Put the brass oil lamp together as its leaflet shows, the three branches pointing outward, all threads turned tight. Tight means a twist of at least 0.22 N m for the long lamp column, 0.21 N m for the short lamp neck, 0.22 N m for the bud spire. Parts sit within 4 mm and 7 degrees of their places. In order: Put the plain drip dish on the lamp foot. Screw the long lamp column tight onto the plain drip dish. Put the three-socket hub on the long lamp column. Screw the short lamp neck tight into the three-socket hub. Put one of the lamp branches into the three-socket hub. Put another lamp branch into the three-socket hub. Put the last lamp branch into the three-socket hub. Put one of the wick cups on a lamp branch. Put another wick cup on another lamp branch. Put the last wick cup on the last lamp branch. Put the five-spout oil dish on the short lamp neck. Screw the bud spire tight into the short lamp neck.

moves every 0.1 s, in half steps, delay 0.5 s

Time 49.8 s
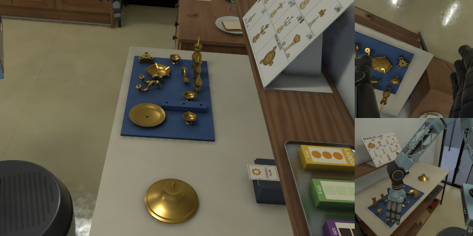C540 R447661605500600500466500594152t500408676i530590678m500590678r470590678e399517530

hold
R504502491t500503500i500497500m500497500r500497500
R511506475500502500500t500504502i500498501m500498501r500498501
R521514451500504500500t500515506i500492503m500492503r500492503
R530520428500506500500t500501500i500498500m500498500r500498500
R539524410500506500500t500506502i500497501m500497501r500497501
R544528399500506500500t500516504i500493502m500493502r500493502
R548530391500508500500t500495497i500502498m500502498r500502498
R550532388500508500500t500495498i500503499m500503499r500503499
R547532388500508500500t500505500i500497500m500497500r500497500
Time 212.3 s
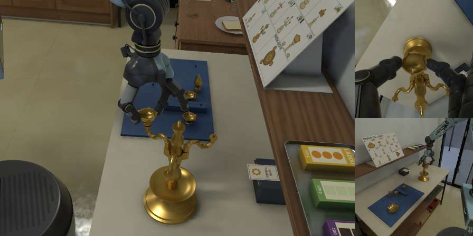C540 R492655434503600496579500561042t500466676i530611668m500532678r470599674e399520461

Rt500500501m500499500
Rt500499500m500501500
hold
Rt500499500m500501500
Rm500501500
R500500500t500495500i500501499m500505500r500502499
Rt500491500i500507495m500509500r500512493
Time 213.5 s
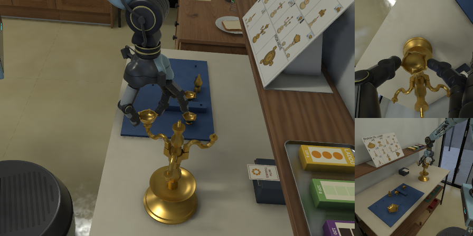C540 R492656434503600496579500561050t500463676i530611668m500536678r470600673e399520461

R499454504i500502498
R508452516502498501500r500503498
R516456532r500501499
R533474564500496503500e512500514
R545496590500492503500
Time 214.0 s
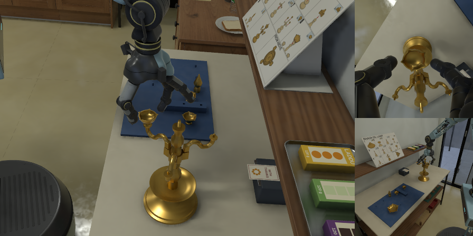C540 R492652434503600496579500561063t500456676i530624658m500542678r470620661e398519461

R551518599502492501500r500502498
R551536599502492501500
R546552593502494501500
R543564586502494501500
R540572581503494500500
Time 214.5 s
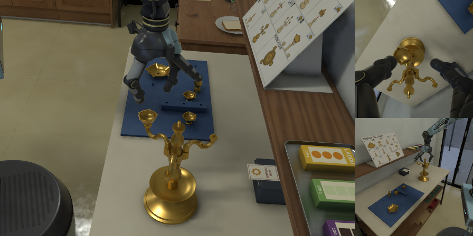C540 R499643447502600497577501564063t500456676i530624657m500542678r470623659e398517466

R540574581501494498500
R540572581501494498500
R540572581501494498500
R539574578500492500500
R539574578502492501500
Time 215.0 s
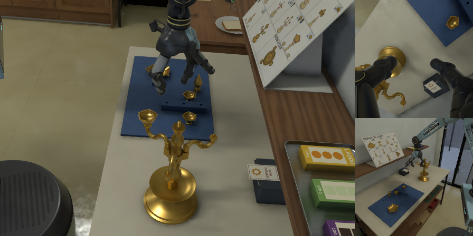C540 R510655469500600498574501568063t500456676i530625657m500542678r470623659e410523470

R538576577503494500500e561556522
R534576569501496498500e556556521
R523574549501496498500e547550520
R515568531e537542514
R506552512
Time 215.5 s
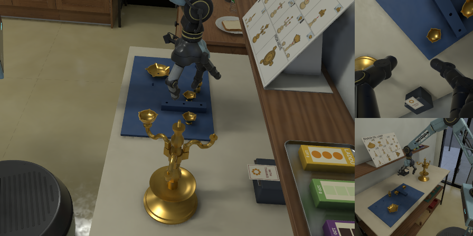C540 R522677493499600499569501572063t500456676i530625657m500542678r470623659e431538477

R503536502
R502518501
hold
hold
R498498499
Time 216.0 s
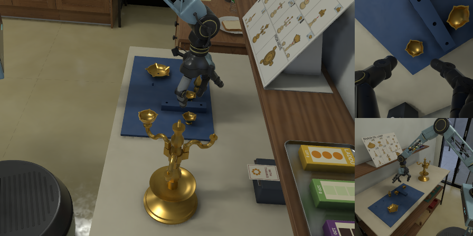C540 R528695504499600500567501574063t500456676i530625657m500542678r470623659e443551482

R498502499
R498514499
R498528499
R500546500500502500500
R500554500
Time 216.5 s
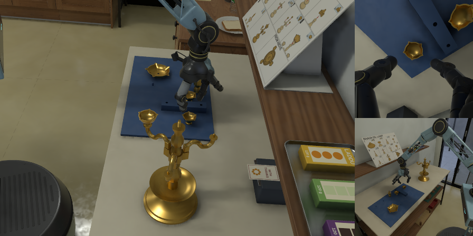C540 R528697505500600500567500574063t500456676i530625657m500542678r470623659e444552482

R498550499
R500536497
R498526499
R500522500
R500512500
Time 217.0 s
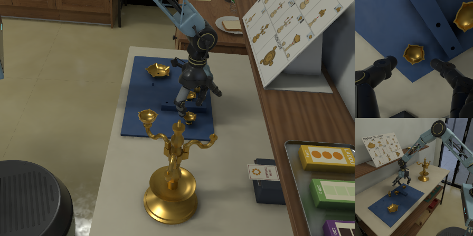C540 R528706504499600500568500573063t500456676i530625657m500542678r470623659e448557482

hold
hold
hold
Rt500502500m500498500r500502498
R500500500t500505500m500495500
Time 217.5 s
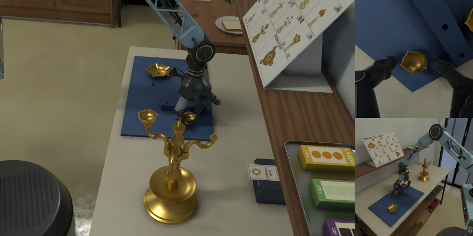C540 R528714504500600500568500574063t500456676i530625657m500542678r470623659e450561483

hold
Rt500506500m500495500
Rt500506500m500495500
Rt500506500m500495500
Rt500506500m500495500
Rt500506500m500495500
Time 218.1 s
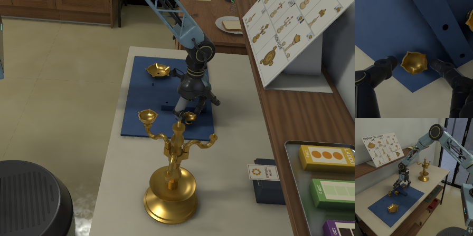C540 R528714504500600500568500574059t500458676i530625657m500540678r470622659e450561483

Rt500501500m500499500
Rt500503499i500498502m500494499r500502498
Rt500505498i500493506m500491497r500497502
Rr500494505
Rt500506499i500492506m500491498r500494505
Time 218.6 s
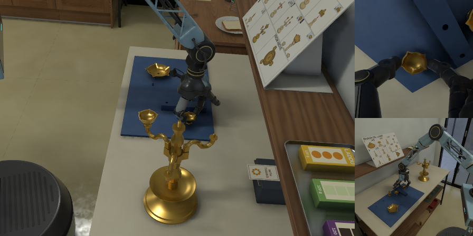C540 R528714504500600500568500574045t500466676i530625657m500534679r470622659e450561483

Rt500506499i500492506r500496503
Ri500492506r500497502
R500498500i500492505
R500486500i500492505r500498502
R500472500i500493504r500497502
R500454500i500492504
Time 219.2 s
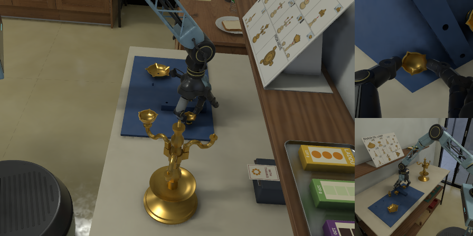C540 R528714504500600500568500574043t500466676i530618663m500532678r470615666e450561483

R500438497r500499500
R498420486500504500500
R495408469500506500500
R491410444502508501500e454450464
R486418421502512501500e453456453
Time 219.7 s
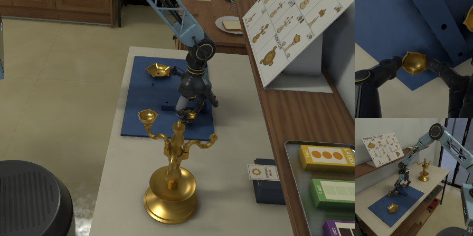C540 R528711504500600500568500574043t500467676i530606670m500533678r470611668e449560483

R486424408502514501500e451458455
R486424408502514501500e452462460
R485422409500514503500e453464463
R486422408500516503500
R486422408502516501500
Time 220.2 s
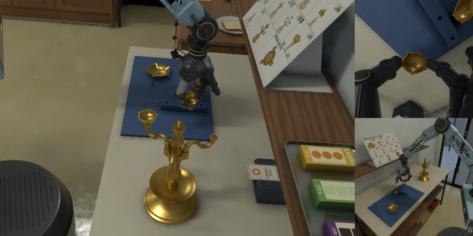C540 R526688496500600500571500570043t500467676i530600673m500533678r470604673e437545476

R485424409502514501500
R486424408500514503500
R486424408500514503500
R486424408500514500500
R485424409500514500500
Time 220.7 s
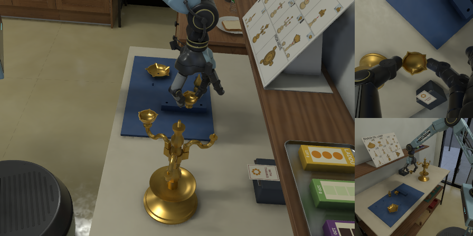C540 R522669473500600501579499561043t500467676i530600673m500533678r470604673e426536468

R485424409500514503500
R486428408500516503500
R484436399500516503500
R482444395502516501500
R482460390502516501500e491512459
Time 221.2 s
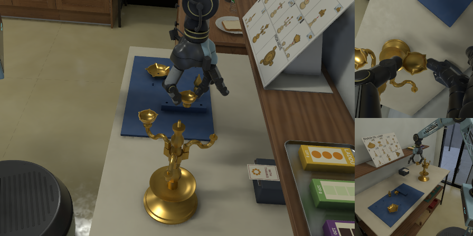C540 R518649449500600502587499550043t500467676i530600673m500533678r470604673e415530462

R481476384500518500500e494518454
R481494384499518502500e503526452
R483512391500518503500
R487536409502514501500
R488556429500510500500
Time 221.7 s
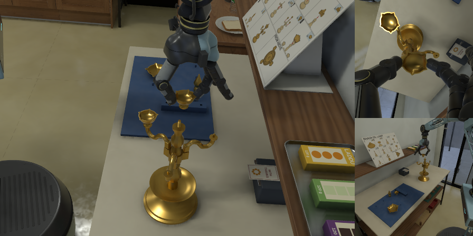C540 R513629420500600504593499536043t500467676i530600673m500533678r470604673e409529453

R492566457498508499500
R495568479
R498556493
R498538499
R499518502
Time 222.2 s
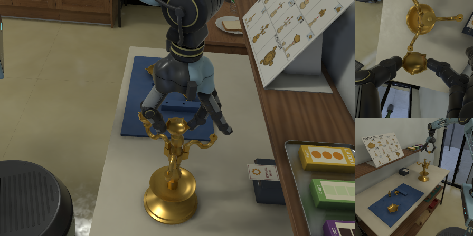C540 R509633392499600505598500522043t500467676i530600673m500533678r470604673e411537441

hold
hold
hold
R497506510
R496514519
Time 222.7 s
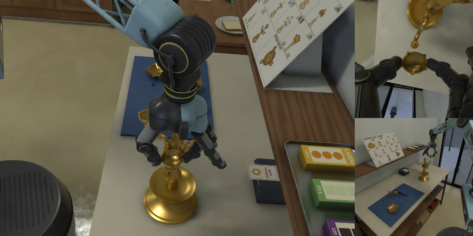C540 R508646387499600505598500519043t500467676i530600673m500533678r470604673e412541438

R494520518
R496522509
R498520503
R500514503
R500510503
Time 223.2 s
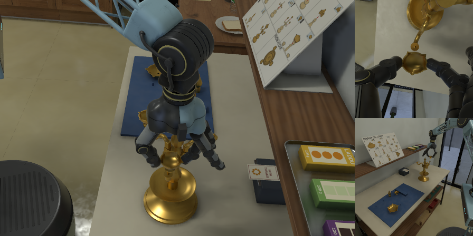C540 R507648389500600504598500519043t500467676i530600673m500533678r470604673e412541438

R500508500
R500506500
hold
hold
hold
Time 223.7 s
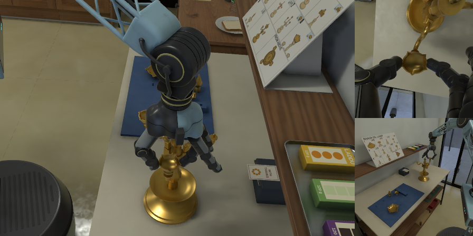C540 R507653391499600504598500519043t500467676i530600673m500533678r470604673e413541439

hold
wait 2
R500504500
R499506502
R499508502
R500506500
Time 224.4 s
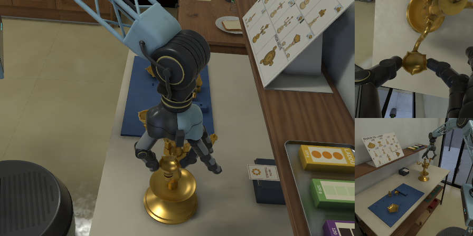C540 R507654391499600504598500519043t500467676i530600673m500533678r470604673e413541439

hold
hold
hold
hold
hold
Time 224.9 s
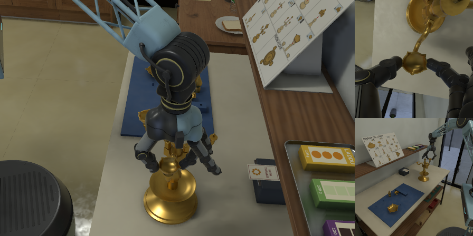C540 R507656391499600504598500519043t500467676i530600673m500533678r470604673e413541438

hold
hold
hold
hold
hold
hold
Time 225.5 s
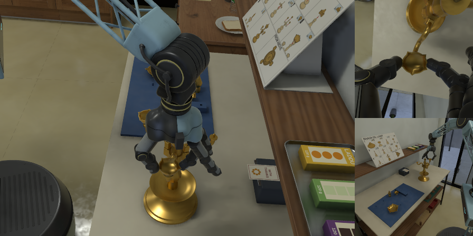C540 R507656391499600504598500519043t500467676i530600673m500533678r470604673e414542438

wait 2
Rt500504499m500493499r500506496
Rt500502500m500497500r500502499
Rt500499500m500501500r500501500
hold
Rt500499500r500499500
Rt500499500m500501500r500499501
Rt500496500i500503498m500503500r500503498
Rt500492500i500509495m500507500r500508495
Rt500490500i500516490m500509500r500513491
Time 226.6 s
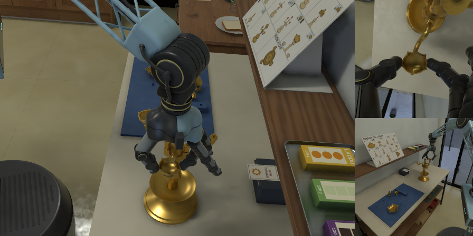C540 R507656391499600504598500519044t500466676i530600673m500534679r470605672e414542438

R499496502t500493500i500517490m500506500r500514489
R498486499i500514490r500512491
R498472499i500509493r500508493
R501460498r500507493
R500450500i500503497r500504496
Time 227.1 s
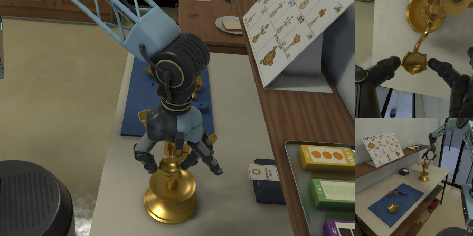C540 R507656391500600504598500519054t500461676i530605670m500538678r470609670e414542438

R499436504i500505496
R501426513500502500500
R507438545500504500500
R512462578499506502500i500504496
R518482605499508502500i500503497e496470546
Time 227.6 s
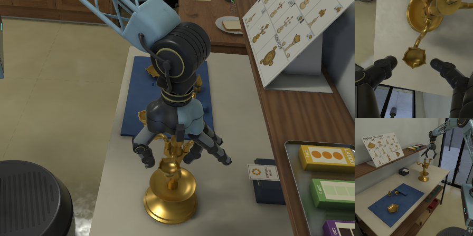C540 R507648391500600504598499519063t500456676i530620661m500543678r470623658e412539440

R516494613499510502500i500503497
R514504617500510500500i500504496
R517510619500510500500
R517518619500510500500
R516528613500510500500
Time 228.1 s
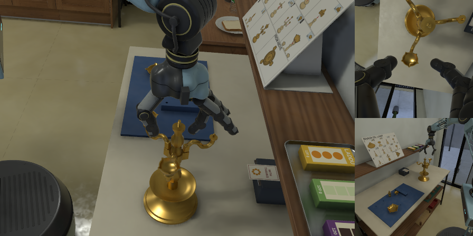C540 R509635402500600504599500516063t500456676i530622659m500543678r470624657e409533447

R514538609500510500500i500505496
R515546608500508500500
R515552605500508500500i500503497
R514558602500508500500e528512530
R513560601500508500500e530514530
